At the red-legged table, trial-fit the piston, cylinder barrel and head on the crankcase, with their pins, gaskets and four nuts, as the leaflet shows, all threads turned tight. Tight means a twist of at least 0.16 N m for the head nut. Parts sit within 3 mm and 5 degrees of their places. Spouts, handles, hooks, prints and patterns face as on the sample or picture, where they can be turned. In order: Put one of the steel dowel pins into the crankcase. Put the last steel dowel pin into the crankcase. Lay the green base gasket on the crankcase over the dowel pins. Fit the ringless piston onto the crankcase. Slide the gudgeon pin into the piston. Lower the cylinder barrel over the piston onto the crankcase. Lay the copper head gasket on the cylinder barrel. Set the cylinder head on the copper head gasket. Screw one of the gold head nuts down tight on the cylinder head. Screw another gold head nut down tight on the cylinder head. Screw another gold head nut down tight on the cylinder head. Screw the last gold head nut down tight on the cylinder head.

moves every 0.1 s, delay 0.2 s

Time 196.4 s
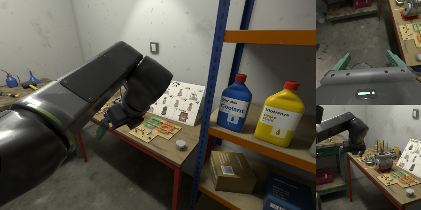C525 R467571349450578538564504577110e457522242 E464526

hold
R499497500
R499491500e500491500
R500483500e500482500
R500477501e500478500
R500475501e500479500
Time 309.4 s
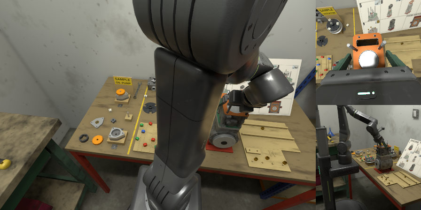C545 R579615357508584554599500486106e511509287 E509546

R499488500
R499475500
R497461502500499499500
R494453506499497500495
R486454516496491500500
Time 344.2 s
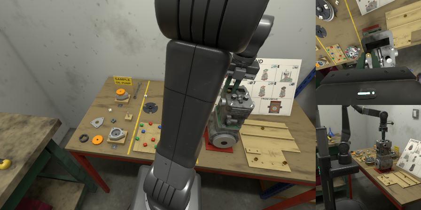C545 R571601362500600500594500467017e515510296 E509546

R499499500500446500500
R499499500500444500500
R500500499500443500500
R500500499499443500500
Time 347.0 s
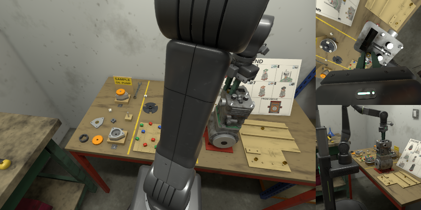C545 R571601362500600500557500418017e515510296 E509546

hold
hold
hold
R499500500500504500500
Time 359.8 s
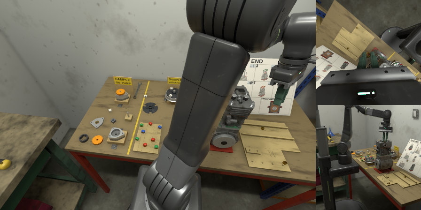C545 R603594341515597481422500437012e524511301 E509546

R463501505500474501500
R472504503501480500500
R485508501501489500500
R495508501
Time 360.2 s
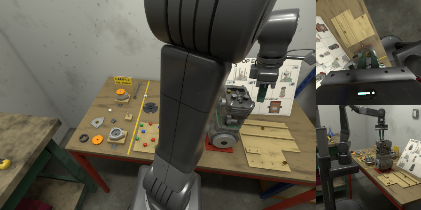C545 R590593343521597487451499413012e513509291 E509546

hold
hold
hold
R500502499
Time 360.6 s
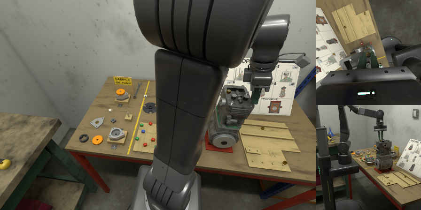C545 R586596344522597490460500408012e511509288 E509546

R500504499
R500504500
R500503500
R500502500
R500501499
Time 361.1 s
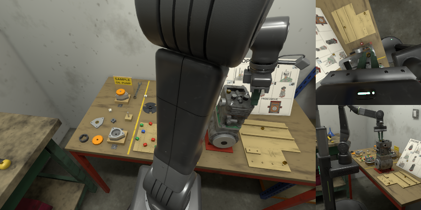C545 R586597344522597490460500408012e511509289 E509546

hold
R499500499
R498500500
hold
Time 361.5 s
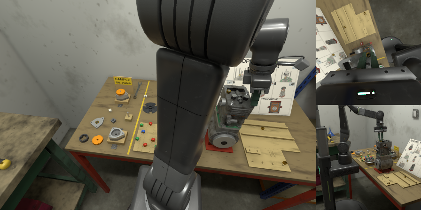C545 R586598343522597490460500408012e511509289 E509546

R500500501
R500501501
R500504500
R500506499
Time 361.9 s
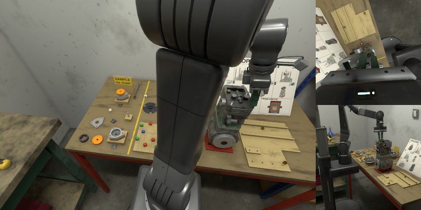C545 R586598344522597490460500408012e511509289 E509546

R500505499
hold
hold
R500500499
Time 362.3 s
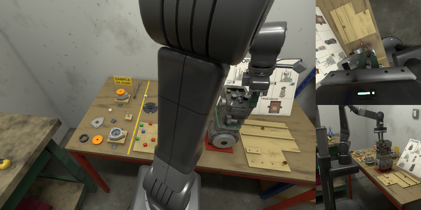C545 R586600344522597490460500408012e512509289 E509546

R499500500500500500510
R499499500500500500505
hold
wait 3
R500500500500498500500
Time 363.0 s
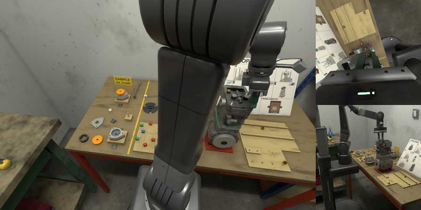C545 R586600344522597490460500408017e512509289 E509546

R500500500500490502500
R500500500501480505500
R500500501502473506500
R500500501502470507500
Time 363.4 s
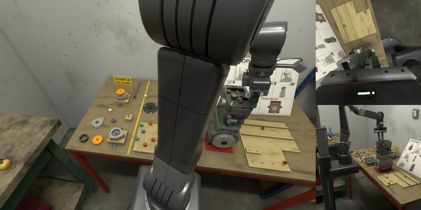C545 R586600344521597492466499406017e512509289 E509546

R499500500500468507500
R499500500499468507500
R499500500498468507500
R500500500498469507500
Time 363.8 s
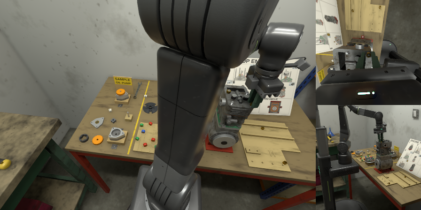C545 R586600344513599501509500400017e512509289 E509546

R500500499498474506500
R499500498498480504483
R499500499498489502500
hold
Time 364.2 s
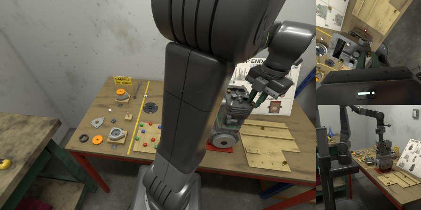C545 R586600344502600501551500414017e515509291 E509546

hold
hold
hold
hold
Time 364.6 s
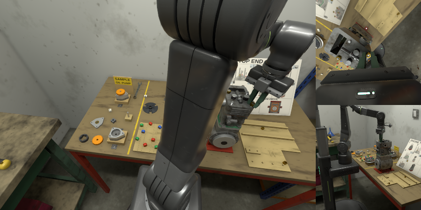C545 R586600344500600500559500420013e516509292 E509546

hold
R499501499500503500500
R499501499500523500500
R499501499500545500500
R499501499500555500500
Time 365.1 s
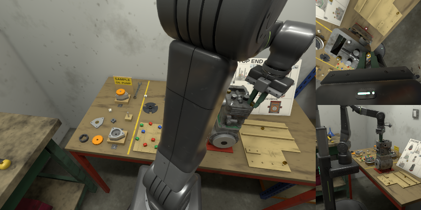C545 R586600344500600500554500416012e516509292 E509546

R499501499500557500500
R499501499500557500500
R499501500500557500500
R499501500500557500500
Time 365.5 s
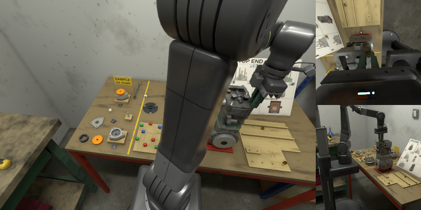C545 R586600344500600500488500401012e516509292 E509546

R499501500500557500500
R499501500500557500500
R499501500500557500500
R500501500500557500500
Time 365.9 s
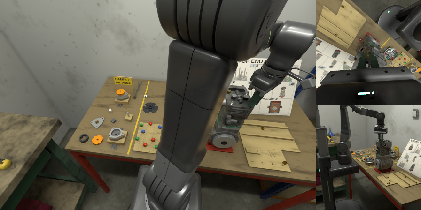C545 R586600344500600500412500453012e516509293 E509546

R500501500500557500500
R500501500500557500500
R500501500500557500500
R500501500500557500500
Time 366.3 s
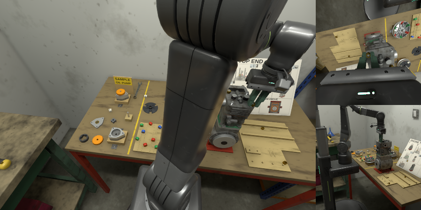C545 R586600344500600500406500535012e516509292 E509546

R500501500500557500500
R500501500500557500500
R500500500500557500500
R500500500500557500500
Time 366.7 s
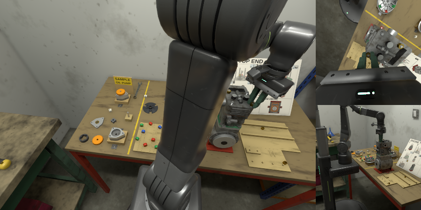C545 R586600344500600500464500593012e516509292 E509546

R500500500500556500500
R500500499500556500500
R500500499500556500500
R500500499500556500500
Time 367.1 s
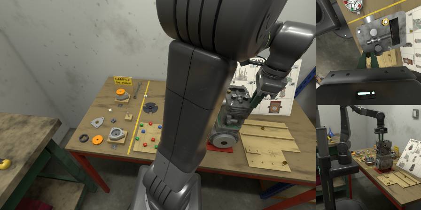C545 R586600344500600500537500593012e516509292 E509546

R500500499500557500500
R500500499500557500500
R500500499500556500500
R500500499500556501500
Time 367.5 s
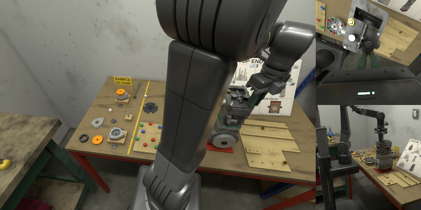C545 R586600344500600500594500533012e516509292 E509546

R500500499500553501510
R500500499500533500505
hold
R499500499500502500500
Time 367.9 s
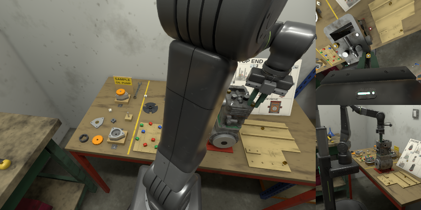C545 R586600344500600500585500448012e516509292 E509546

hold
hold
R499499500500499500500
hold
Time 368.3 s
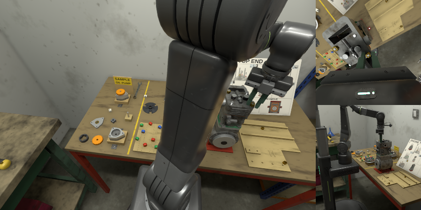C545 R586600343500600500583500444017e516509292 E509546

R500500500
hold
hold
R499499500500476500500
R499499500500453500500
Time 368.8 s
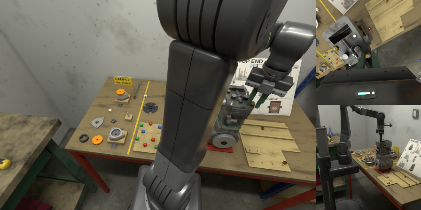C545 R586601344500600500583500445017e516509292 E509546

R499500500500445500500
R499500500500444500500
R499500500500443500500
R499499500500443500500
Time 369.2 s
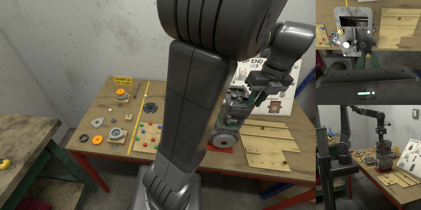C545 R586600344500600500600500507017e516509293 E509546

R499500499500443500500
R500500499500444500500
R500499500500444500500
R499499500500444500500
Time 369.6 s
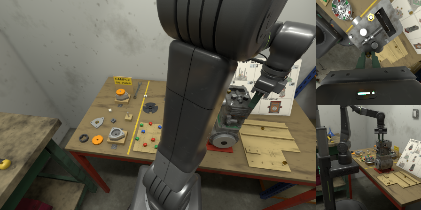C545 R586601343500600500560500580017e516509293 E509546

R499500500500443500500
R499500500500443500500
R499500500500444500500
R499499500500444500500
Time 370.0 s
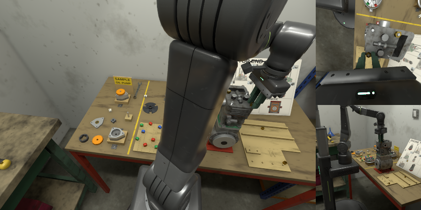C545 R586600344500600500479500598017e516509293 E509546

R499499500500443500500
R500500500500443500500
R500500499500444500500
R499500499500444500500
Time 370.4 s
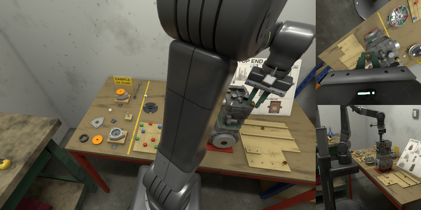C545 R586600344500600500413500549017e516509293 E509546

R499499500500444500500
R499499500500443500500
R499500500500443500500
R499500500500444500500
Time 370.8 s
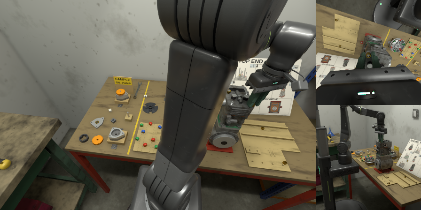C545 R586600344500600500405500467017e516509293 E509546

R500500500500444500500
R500499500501443500500
R499499500501443500500
R499499499500444500500
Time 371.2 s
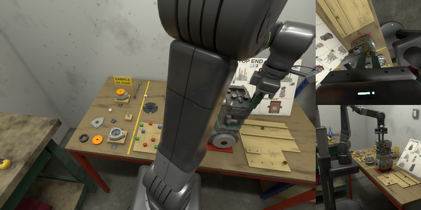C545 R586600344500600500462500407017e516509293 E509546

R499500499500444500500
R499500500500447500483
R499500500500467499500
R499500500500488500500
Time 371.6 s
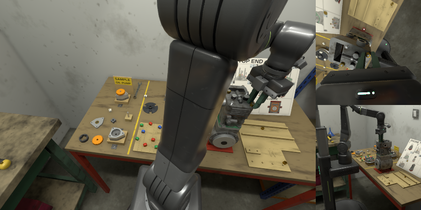C545 R586600343499600500544500410017e516509293 E509546

hold
hold
hold
R500499500500504500500
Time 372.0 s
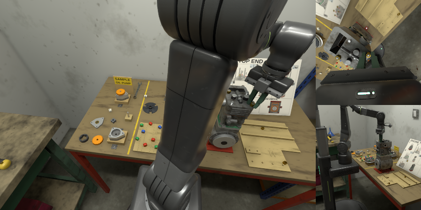C545 R586600344500600500561500421014e516509293 E509546

R500499500500524499500
R500499500500545499500
R500499500500555500500
R500499500500556500500
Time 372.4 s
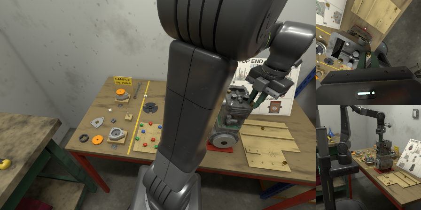C545 R586600344500600500540500408014e516509293 E509546

R500499500500556500500
R500499499500557500500
R500499499500557499500
R500499499500556500500
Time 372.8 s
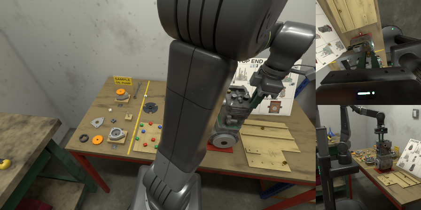C545 R586600344499600500468500405014e516509293 E509546

R500499499500556500500
R500499499499557500500
R500499499499557500500
R500499499500556500500
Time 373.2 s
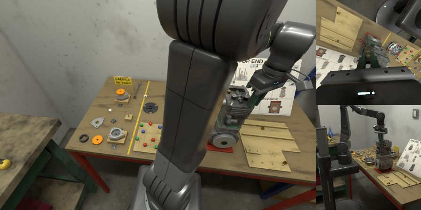C545 R586601344500600501404500472014e516509292 E509546

R500499499500556500500
R500499499500556500500
R499499499500557500500
R499499499500557500500
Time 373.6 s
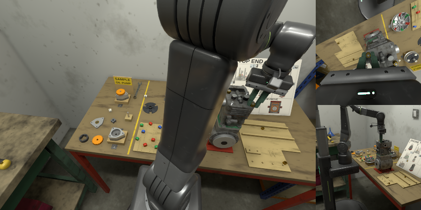C545 R586601344500600500415500553014e516509292 E509546

R499499499500556500500
R499499499500556500500
R499499499500557500500
R499499499500557500500
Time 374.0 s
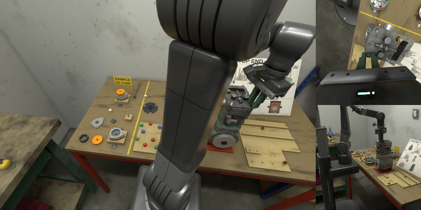C545 R586601344500600500484500599014e516509292 E509546

R499499500500556500500
R499499500500556500500
R499499500500556500500
R499499500500557500500
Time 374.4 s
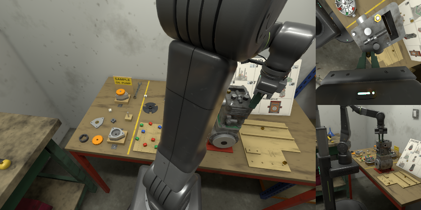C545 R586601344500600500556500583014e516509292 E509546

R499499500500557500500
R500499500500556500500
R500499500500556500500
R500499500500553500500
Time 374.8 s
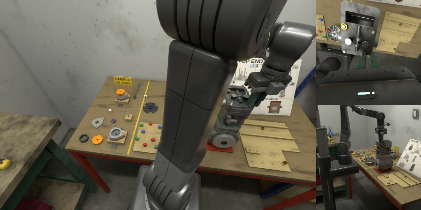C545 R586601344500600500600500503014e516509292 E509546

R500499500500533500500
R500499500500512500500
hold
hold
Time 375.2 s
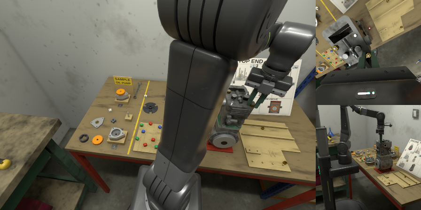C545 R586601344500600500583500445014e516509293 E509546

R500499500500499500510
R500499500500499500503
R500499500501496500500
R500499500501476500500
R499500499500455500500
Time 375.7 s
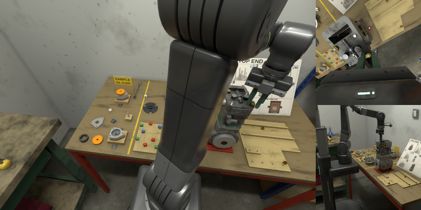C545 R586601344500600500584500445024e516509293 E509546

R499500500500445500500
R499500500500444500500
R499500500500444500500
R499499499500443499500
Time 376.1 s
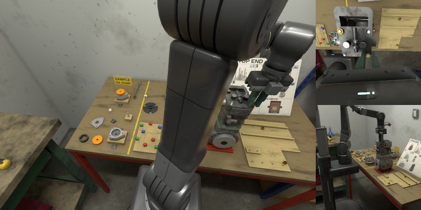C545 R586601344500600500600500508017e516509293 E509546

R499499499500443500500
R499500500500444500500
R500500500500444500500
R499500500500443500500
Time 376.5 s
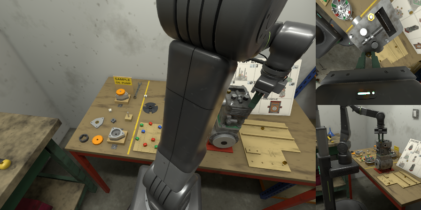C545 R586600343500600500560500580017e516509292 E509546

R499499500500443500500
R499499500500444500500
R500500500500444500500
R500500500500444500500
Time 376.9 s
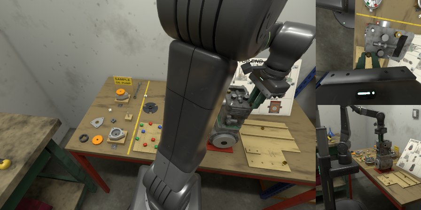C545 R586601344500600500479500598017e516509293 E509546

R499500500500443500500
R499499499500443500500
R499499499500444500500
R499500500500444500500
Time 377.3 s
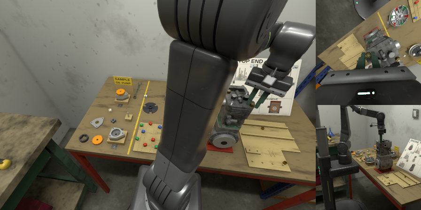C545 R586601344500600500413500549017e516509293 E509546

R499500500500443500500
R499500500500443500500
R499499500500444500500
R499499500500444500500
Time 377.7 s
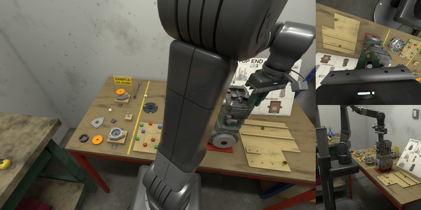C545 R586601344500600500406499467017e516509293 E509546

R500500500501443500500
R500500500501443500500
R499500499500444499500
R499499499500444499500
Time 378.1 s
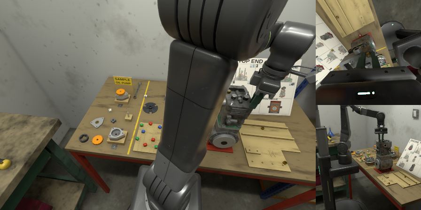C545 R586601344499600500463500407017e516509293 E509546

R499499500500444500500
R500500500500447500483
R499500500500467500500
R499500500500488500500
